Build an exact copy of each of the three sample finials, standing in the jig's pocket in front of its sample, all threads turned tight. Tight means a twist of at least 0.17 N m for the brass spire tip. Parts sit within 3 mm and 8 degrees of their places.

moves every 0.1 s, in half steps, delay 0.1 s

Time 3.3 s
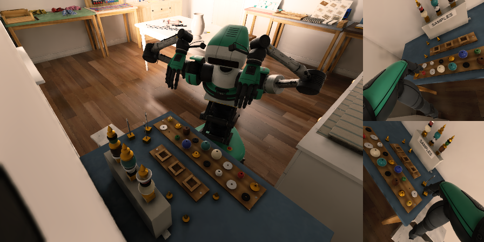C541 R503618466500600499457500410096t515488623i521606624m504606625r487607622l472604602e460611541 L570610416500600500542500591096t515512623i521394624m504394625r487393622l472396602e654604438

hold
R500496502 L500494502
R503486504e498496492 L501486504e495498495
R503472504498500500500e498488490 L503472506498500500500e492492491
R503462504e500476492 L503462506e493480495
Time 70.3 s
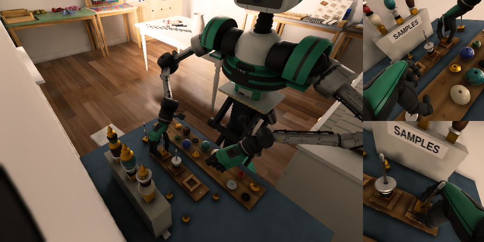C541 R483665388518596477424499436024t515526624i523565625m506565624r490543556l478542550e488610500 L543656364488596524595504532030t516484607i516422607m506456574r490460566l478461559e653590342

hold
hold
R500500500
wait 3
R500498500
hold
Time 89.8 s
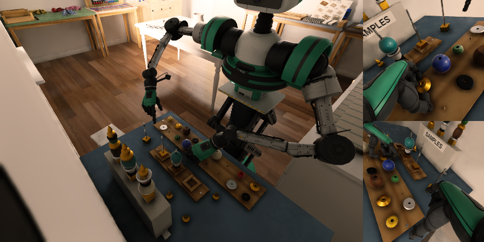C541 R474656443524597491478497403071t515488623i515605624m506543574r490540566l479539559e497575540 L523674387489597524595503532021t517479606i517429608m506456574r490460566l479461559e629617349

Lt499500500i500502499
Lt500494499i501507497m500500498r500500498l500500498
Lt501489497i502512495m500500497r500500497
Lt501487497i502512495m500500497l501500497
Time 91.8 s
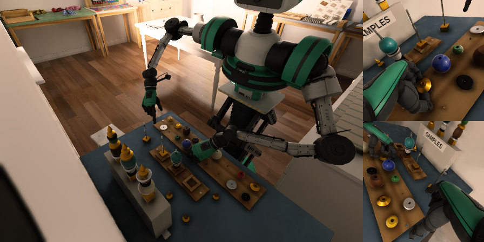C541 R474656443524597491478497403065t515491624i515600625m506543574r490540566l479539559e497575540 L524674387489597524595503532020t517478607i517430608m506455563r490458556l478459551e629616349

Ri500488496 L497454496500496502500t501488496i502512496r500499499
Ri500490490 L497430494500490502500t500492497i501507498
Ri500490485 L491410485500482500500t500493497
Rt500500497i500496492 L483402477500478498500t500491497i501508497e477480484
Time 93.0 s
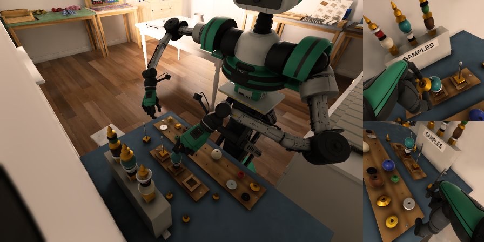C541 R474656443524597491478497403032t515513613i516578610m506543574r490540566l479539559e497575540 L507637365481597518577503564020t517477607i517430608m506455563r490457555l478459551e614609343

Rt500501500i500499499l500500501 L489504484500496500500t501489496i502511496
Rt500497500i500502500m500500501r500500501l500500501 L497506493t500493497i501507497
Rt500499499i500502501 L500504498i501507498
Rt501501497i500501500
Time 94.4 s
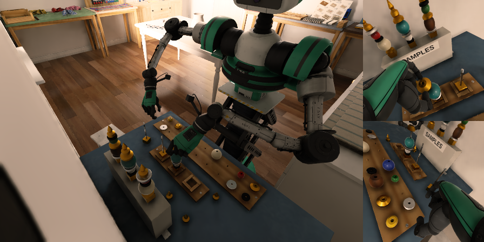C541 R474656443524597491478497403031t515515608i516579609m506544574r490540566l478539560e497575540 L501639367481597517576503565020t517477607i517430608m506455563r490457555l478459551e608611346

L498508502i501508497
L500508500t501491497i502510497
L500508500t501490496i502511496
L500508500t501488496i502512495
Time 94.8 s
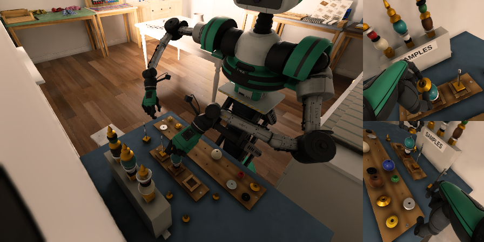C541 R474656443524597491478497403031t515515608i516579609m506544574r490540566l478539560e497575540 L501641367481597517576503565020t517477607i517430608m506455563r490457555l478459551e608611346

L500508500t501487495i502514494
L502506500t501486495
hold
hold
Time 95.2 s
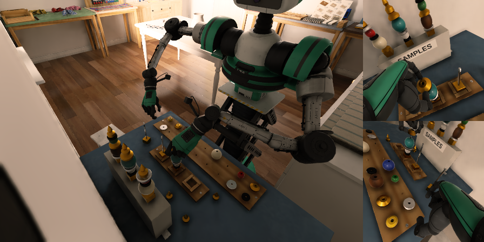C541 R474656443524597491478497403031t515515608i516579609m506544574r490540566l478539560e497575540 L501642367481597517575503566020t517477607i517430608m506455563r490457555l478459551e609612346

Lt500488495i502512495
Lt500493497i501508497
Lt500494497i501507498
L500506500
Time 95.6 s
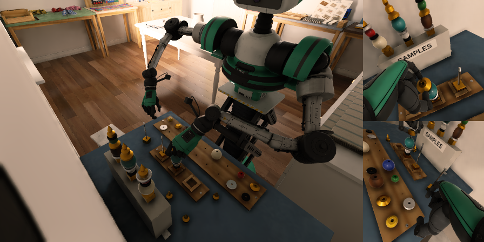C541 R474656443524597491478497403031t515515608i516579609m506544574r490540566l478539560e497575540 L501642367481597517576503565020t517477607i517430608m506455563r490457555l478459551e609612346

L500516500t500494498i501506498
L500522502t500497499i501503499
L500520502t500501500i500501500e504500501
L500514500i500499500
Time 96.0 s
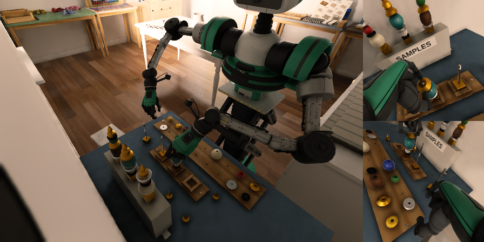C541 R474656443524597491478497403031t515515608i516579609m506544574r490540566l478539560e497575540 L501646368481597517576503565020t517478607i517429609m506455563r490457555l478459551e609613347

Lt500502500i500498500
Lt500503500i500498500
Lt499504500i499496499
Lt499506500i499494499m500501505r500502504l500500503
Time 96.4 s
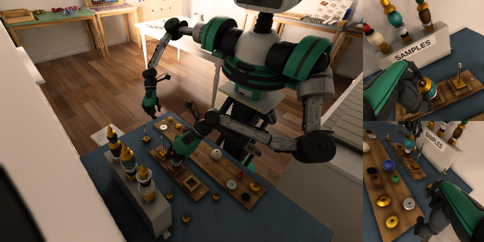C541 R474656443524597491478497403031t515515608i516579609m506544574r490540566l478539560e497575540 L501647367481597517576503565025t517481607i517427608m506455563r490457555l478459551e609612347

Lt499503500m500501506r500501503l500501503
Lm500500506r500502507l501502506
R502502498 L500496500m500500506r500501504l500501504
R508506490 L500486500m500500505l500500503
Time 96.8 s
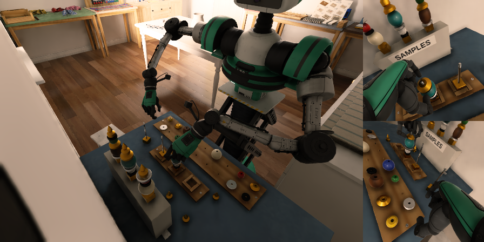C541 R474656442524597491478497403031t515515608i516579609m506544574r490540566l478539560e497575540 L501647367481597517576503565030t516484607i516422608m506456570r490459562l478460556e609612347

R517514480500498500500 L503470504500502500500m500501504r500500502l500500502
R527522470 L510454510500510500500r500500502
R530526468 L523448522500518500500m500500501r500500502
R525522473 L540464539500526500500r500500502l501500501
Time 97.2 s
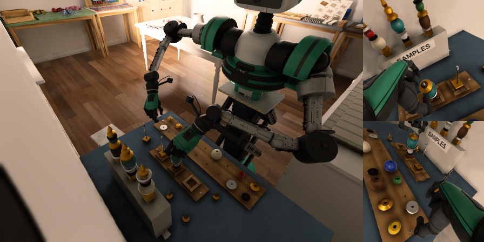C541 R479660437525597491478497402031t515515608i516579609m506544574r490540566l478539560e495580538 L503639370482597518579503561030t516484607i516422608m506457574r490460564l478460558e610610345

R517514482 L556488556502530500500r500500502
R508506490 L563510563502534498500
L563522563502536498500l500501501e549494490
L561532562502538498500
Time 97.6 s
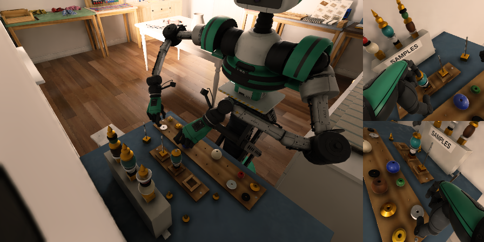C541 R481662435524597491478497402031t515515608i516579609m506544574r490540566l478539560e494583536 L515639382487597522591502541030t516484607i516422608m506456574r490460566l479461559e619609343

L558538558502538498500
L558544558502538498500
L555548554502534498500
L548548550502528500500
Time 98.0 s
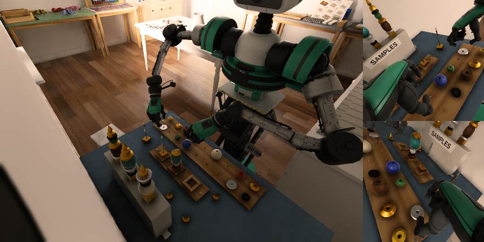C541 R481662435524597491478497402031t515515608i516579609m506544574r490540566l478539560e494583536 L527648393495597525599501517030t516484607i516422608m506456574r490460566l479461560e627609343

L536540540502522500500
L525532524500514500500
L513522514500508500500
L505512505
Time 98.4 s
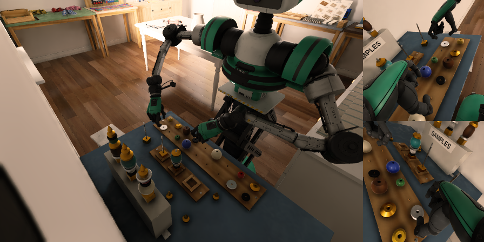C541 R481662435524597491478497402031t515515608i516579609m506544574r490540566l478539560e494583536 L533655399498597526600501506030t516484607i516422608m506456574r490460566l479461560e631610345

hold
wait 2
Lt500501502i500499503m500500502
Lt502506510i501492512m499498516
Lt501515516i502481517m498482538
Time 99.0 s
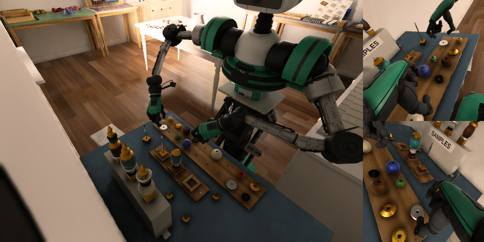C541 R481662435524597491478497402031t515515608i516579609m506544574r490540566l478539560e494583536 L533656400498597526600501505033t516486610i516419613m506457578r490460566l479461560e631611345

Lt498523514i505476512m499451547
Lt497520507i505485505m501442534
Lt500512500i506496500m502459512
Lt500506499i504498500m502478501
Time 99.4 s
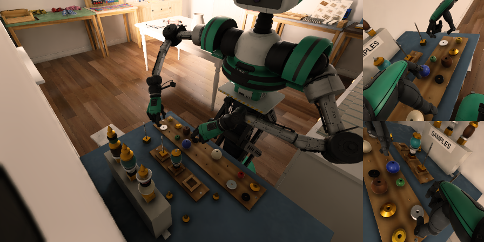C541 R481662435524597491478497402031t515515608i516579609m506544574r490540566l478539560e494583536 L533656399498597526600501505096t515510624i521397625m506402626r490460566l479461560e631611345

hold
Lm500495500
hold
R502510500
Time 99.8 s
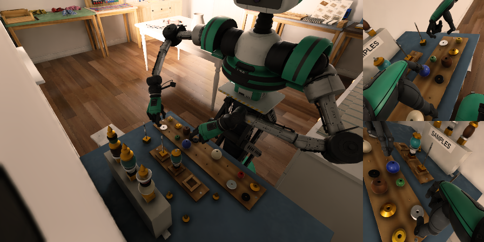C541 R481662435524597491478497402031t515515608i516579609m506544574r490540566l478539560e494583536 L533656400498597526600501505096t515512623i524394624m506393626r490460566l479461560e631611345

R502522502
R502540502
R500550502t500501499i500499499e493518485
R502548500t500501500i500499500e493520485
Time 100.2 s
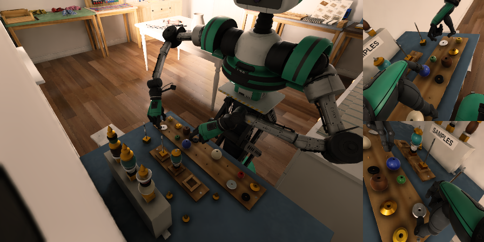C541 R481669435525596492479497402031t515515608i516579609m506544574r490540566l478539560e494586535 L533656400498597526600501505096t515512623i524394624m506393625r490460566l479461560e631611345

R498534500t501505499i501495499m500500499r500500499l500500499
R500522502t501502499i501498499m499500500r500500501
Rt500504500i500497499m500500499r500500499
Rt500501500i500501500m500500501r500500501l501500500
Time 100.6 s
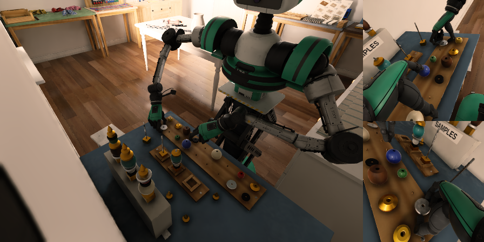C541 R481673435524597491478497402027t517517607i517575608m506544574r490540566l478539559e493588534 L533655400498597526600501505096t515512623i524394624m506393625r490460566l479461560e631611345

Ri500499500
Rt500505500i501495500
hold
Ri501495500
Rt499503500i500497499m500500499r500500499
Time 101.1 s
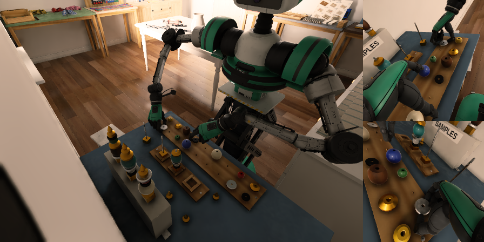C541 R481673435524597492478497402024t517519606i517572608m506544575r490540566l479539559e493588534 L533656400498597526600501505096t515512623i524394624m506393625r490460566l479461560e631611345

Rt500508498i501492497m500500497r500500497l500500498
Rt501514496i502487494
Rm500500497r500500497l501500497
Rt500515496i502486494m500500497r500500497
Rm500500497r500500497l501501497
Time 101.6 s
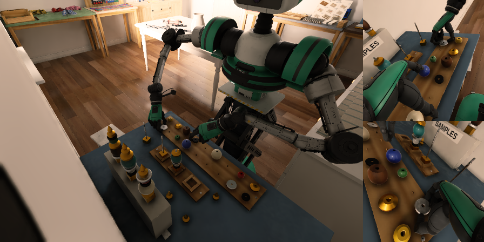C541 R481673435524597492478497402022t517520606i517571607m506544571r490540563l479539557e493588534 L533656400498597526600501505096t515512623i524394624m506393625r490460566l479461560e631611345

Rt500515496m500500497r500500497
Rm500500497r500500497l500500498
Rm500500497r500500497l500500498
hold
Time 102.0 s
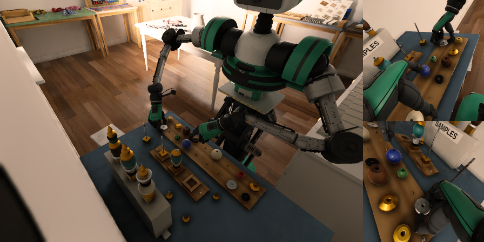C541 R481673435524597492478497402022t517520606i517571607m506544567r490540560l479540554e493588534 L533656400498597526600501505096t515512623i524394624m506393625r490460566l479461560e631611345

Rm500500497r500501498l500501498
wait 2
Rm500501498r499501499l500501499
hold
R502496498 Lt500490501i500509501m500506500
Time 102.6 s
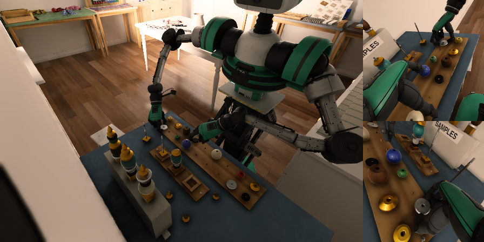C541 R481673435524597492478497402022t517520606i517571607m506545563r490541557l478541551e493588534 L533655400498597526600501505096t515512623i524394624m506393625r490460566l479461560e631611345

R502482498r500502499 Lt500484501i500515501m500512500
R500458488500508500500t500513496i502487496 Lt500485501i500514501m500512500
R499432472500518500500t500509497i501492498 Lt500488500i500512500m500512500
R499418451500528500500t500508497i501493498 Lt500488500i500512500m500512500
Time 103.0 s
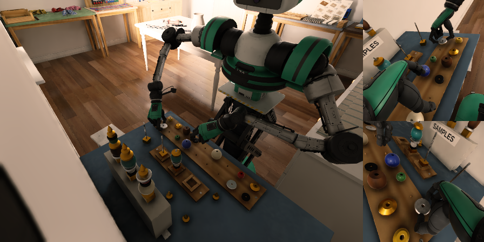C541 R481666433524597490473497404022t516521607i517571608m506545562r490543556l478542551e493585535 L533656400498597526600501505072t515496624i524411626m506407625r490460566l479461560e631611345

R499418433500534500500t501509497i502491497 Lt500493500m500512500
R499424423500538500500t501510497i502489496 Lt500494500m500506500
R496430417500540500500t501511496i502488495 Lm500505500
R494434416500542500500t501513496i502486494 Lt500497500i500502500m500501500
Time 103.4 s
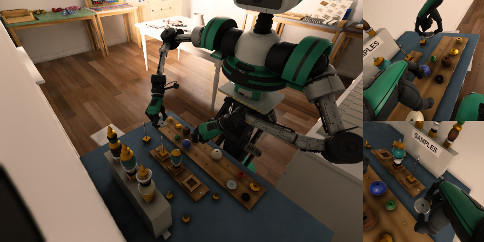C541 R480651418521597485450497413022t517521607i517572608m506545562r490543556l478541551e490588530 L533656399498597526600501505054t515487624i524420625m506417626r490460566l479461560e631611345

R495438411500542500500t501514495i502485493 Lt500491499i500506499m500505499r500500498l500499498
R497444413498538500500 Lt500499500i500501500m500502500r500501500l501500500
R498454419500532500500 Lt500502500i500498500r500500501
R497468433500524500500 Lr500500501l500500501
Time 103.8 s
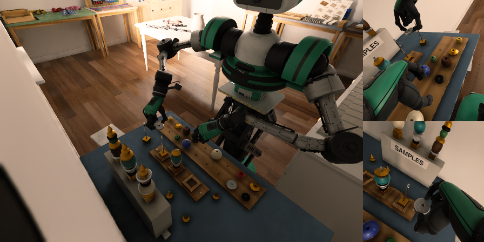C541 R479640401516596479429497430022t517521607i517571608m506545562r490543556l478541551e485597514 L533656399498597526600501505048t515484624i524422625m506420625r490460566l479461559e631611345

R499480451500516500500
R500492469500510500500
R501500485
R501502494
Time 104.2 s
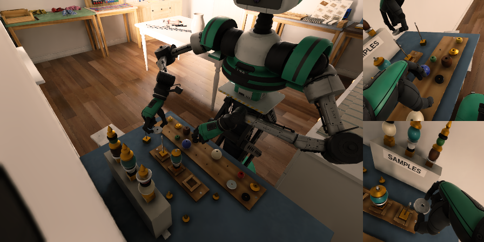C541 R479637393515596478423497436022t517521607i517571608m506545562r490543556l478541551e484601505 L533656399498597526600501505051t515486624i524420625m506420625r490460566l478461560e631611345

R500502498
hold
hold
hold
R507500493
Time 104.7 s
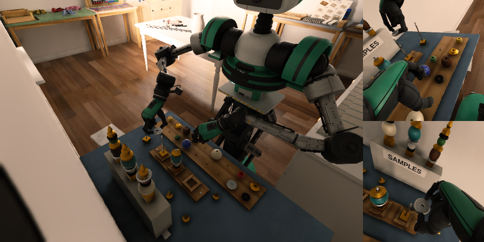C541 R479638393515596478424497436022t517521607i517571608m506545562r490543556l478541551e484601505 L533656399498597526600501505051t515486624i524420625m506420625r490460566l478461560e631611345

R513502485
R520504478e499506476
R520506478e499506476
R515504483e500504480
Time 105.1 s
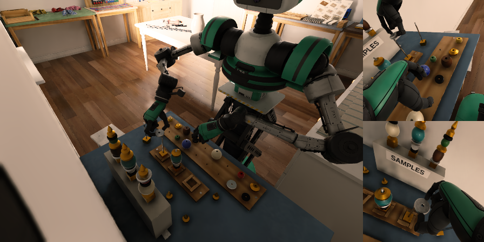C541 R482638389515596478424497435022t517521607i517571608m506545562r490543556l478541551e484602501 L533655399498597526600501505051t515486624i524420625m506420625r490460566l478461560e631610345

R508506490
R503506495
R502508500t501510497i502489496
R500508502t500506498i501493497
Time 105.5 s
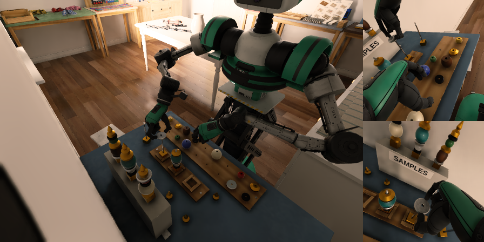C541 R483640388515596478424497436022t517521607i517571608m506545562r490543556l478541551e484603499 L533656400498597526600501505051t515486624i524420625m506420625r490460566l478461560e631610345

R500508500
R500508500
R502506500
hold
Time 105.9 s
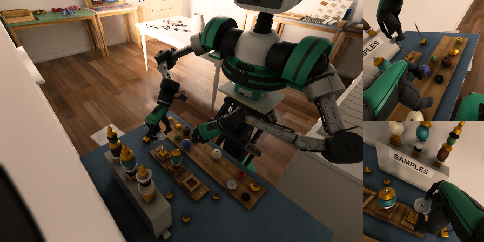C541 R483642388515596478424497436022t517521607i517572608m506545562r490543556l478541551e485604499 L533656399498597526600501505051t515486624i524420625m506420625r490460566l478461560e631610345

R500500500
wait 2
R500510500
R500524500
R500544500
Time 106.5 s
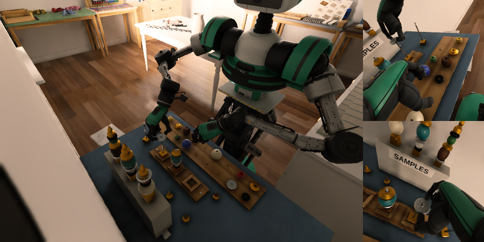C541 R483643388515596478424497436022t517521607i517572608m506545562r490543556l478541551e485605499 L533656399498597526600501505051t515486624i524420625m506420625r490460566l478461560e631610345

R500558502
R502568502
R502572502
R502566500
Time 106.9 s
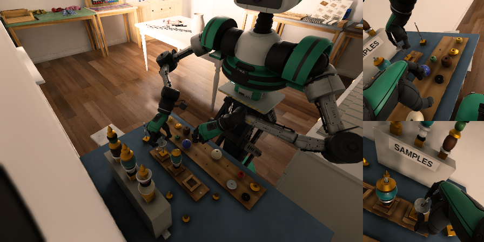C541 R483655388515597478424497435022t517521607i517572608m506545562r490543556l478541551e488609500 L533656399498597526600501505051t515486624i524420625m506420625r490460566l478461560e631610345

R500558500t501505498i501494498e508514498
R500542500t500502499i500498499
R500526500t500499500i500501500
R500512500
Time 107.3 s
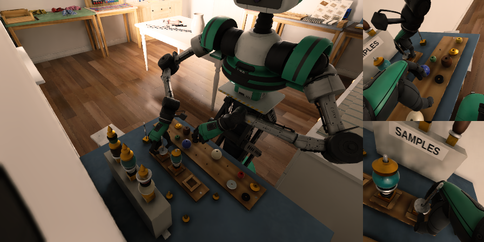C541 R483666388515597478424497435022t517521607i517572608m506545562r490543556l478541551e489612500 L533656400498597526600501505051t515486624i524420625m506420625r490460566l478461560e631611345

Rt500497500i500502500
Rt498497500i500503500
Rt498494502i499507500m500500502r500499501l500499501
Ri499506501m500499506r500499502l501497503
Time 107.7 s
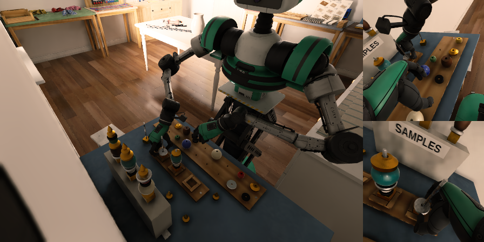C541 R483667388515596478424497435027t516518607i517575608m506545562r490543556l478541551e489612500 L533656399498597526600501505051t515486624i524420625m506420625r490460566l478461560e631611345

Rt500497501m500499509r500498506l500498505
Rm500499507r500499504
R500492500m500500505l500500503
R500478500m500500503r500498503
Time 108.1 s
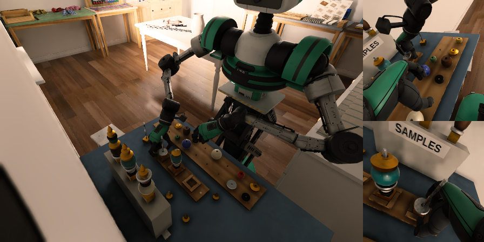C541 R483667388515597478424497436033t516514608i516580609m506543571r490541561l478539556e489612500 L533656400498597526600501505051t515486624i524420625m506420625r490460566l478461560e631611345

R500454500r500498503l501500502
R500430500r500499503
R499408506500492500500t500502500i500498500m500500501r500501503l500500503
R500396518500482500500t500505499i500495499m500500499r500501500l500500501
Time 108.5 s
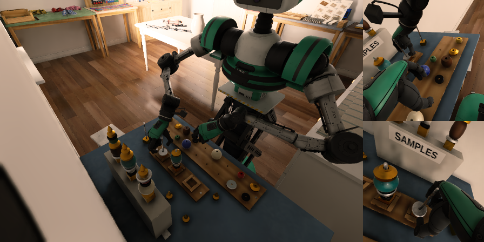C541 R483657388515596478424497435032t516514608i516580609m506543573r490539564l479539558e487608501 L533656399498597526600501505051t515486624i524420625m506420625r490460566l478461560e631611345

R502402540500474500500t500502500i500498500m500500501r500501501l500500501 L495500507
R503422567500470500500t500503499i500497499m500500499r500501500l501500499e490436573 L484500521
R505450591500468500500t500499499i500502499m500500501r500500501l500500501e503428597 L464498544
R506478605500466500500 L444498568
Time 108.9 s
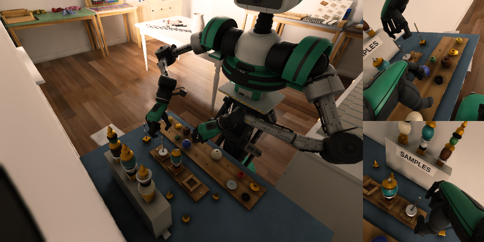C541 R484639397517597481436496423027t516518607i516576608m506543574r490540565l479539559e485596514 L531656402498597526600501505051t515486624i524420625m506420625r490460566l478461560e626614346

R505502611500464498500l500500501 L432498582500502498500e397542536
R506520613500462498500 L432498582e396536543
R505532611500462498500 L444496566e416526539
R507540609500464498500 L461498548e445518531
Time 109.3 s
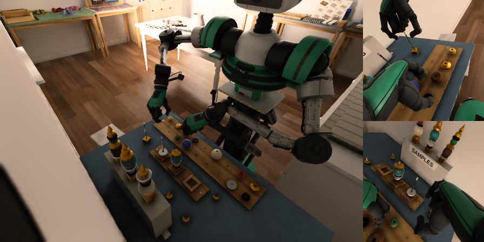C541 R486640420521597486458496410029t516516607i516578607m506543574r490540566l479539560e492581534 L518656417500597526600499505051t515486624i524420625m506420625r490460566l478461560e607621354

R506544605500466498500 L477498527
R505548601500468500500
R506550593500472500500
R503546581502478500500
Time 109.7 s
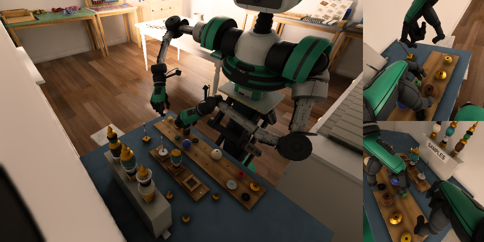C541 R487649440524597491480496402029t516516607i516578607m506543574r490540566l479539560e500570543 L513655422499597526600500505051t515486624i524420625m506420625r490460566l478461560e603622357

R504536562502482500500 L500500500
R502526542500488500500
R503514524
R500506510500498500500
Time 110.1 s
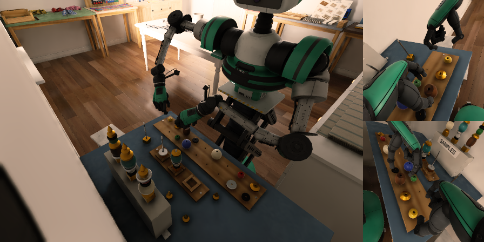C541 R488655452525597493490496401029t516516607i516578607m506543574r490540566l479539560e502567545 L513656422499597526600500505051t515486624i524420625m506420625r490460566l478461560e603622357

hold
R500500500
hold
L500502500
L498512500
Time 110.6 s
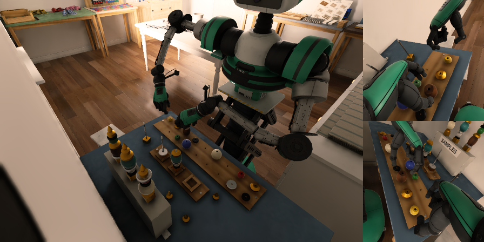C541 R488656452525597494491496401029t516516607i516578607m506543574r490540566l479539560e502567545 L513656422499597526600500505051t515486624i524420625m506420625r490460566l478461560e603622357

L496526503
L498540502
L500548502t500497500i500503500m500503500
L500544500t500496500i500501500m500502500
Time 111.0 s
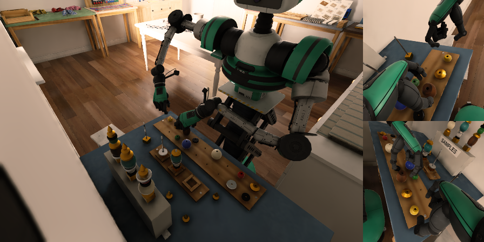C541 R488656452525597494491496401029t516516607i516578607m506543574r490540566l479539560e502567545 L513661423499597526600500505051t515486624i524420625m506420625r490460566l478461560e604624358

L500530500t500491499i500504500m500504499r500500498l501500498
L500514500t500499500i500501500m500501500r499500500l501500500
Lt500495500i500504500m500504500r500500499l500500499
Lt500502500i500501500m500500501r500500501l500500501
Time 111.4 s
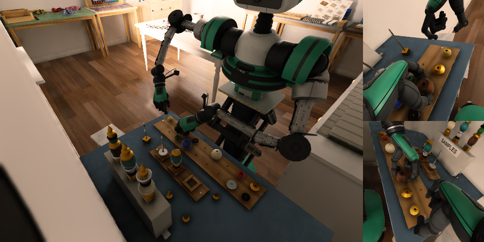C541 R488656452525597494491496401029t516516607i516578607m506543574r490540566l479539560e502567545 L513667423499597526600500505043t515481624i524423625m506424625r490460565l479461559e605625359

Lt500499500i500502500m500502500
L500500500t500502500i500505500m500505500
hold
Li500505500m500505500
Li500505500m500505500
